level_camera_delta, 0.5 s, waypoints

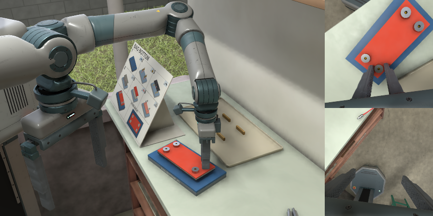R -190 457 531, 0 100 0, -56 0 -83, 128. L 101 750 937, 0 100 0, 2 0 100, 30. Camera 809, -3 50 87, 100 5 0

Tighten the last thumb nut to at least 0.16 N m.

R500501500500500500500 L500500501500474500500
